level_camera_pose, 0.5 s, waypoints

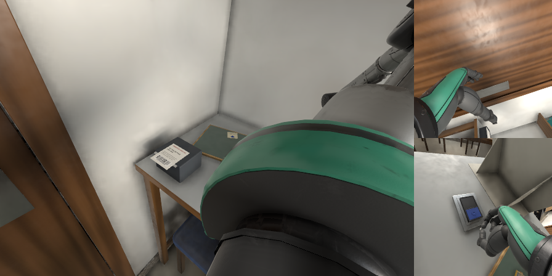R 460 379 410, 19 97 13, 1 13 -99, 0, tips 18 37 106, 20 56 108, 6 45 64, -10 43 57, -22 41 51. L -376 248 -126, 28 -36 89, 94 -8 -32, 96, tips 15 12 123, 21 -106 124, 4 -106 125, -13 -107 122, -28 -104 102. Base. Head -60 33. Camera 1351, 4 58 81, 100 -8 0
R615595352519597513501513401000t500500500i500500500m500500500r500500500l500500500 L406562218528464589594492468096t500500500i500500500m500500500r500500500l500500500 B500500500 E500500

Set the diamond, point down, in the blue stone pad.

R625593339500600501489501401000t501508496i501492496 E501500
